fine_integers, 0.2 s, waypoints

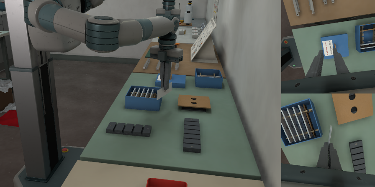R 595 -213 130, 0 -1 -100, 91 -41 1, 4. L 566 248 238, 0 -1 -100, 100 0 0, 30. Base. Camera 665 -1353 557, -14 92 -38, 99 16 2
59521,-21329,12967,26291,17070,-6,363,56610,24802,23807,22181,22203,-94,3026,0,0,0

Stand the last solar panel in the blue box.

55941,-13976,12875,23180,21237,23,0,56616,24766,23808,22178,22200,-91,3026,-12,22,4
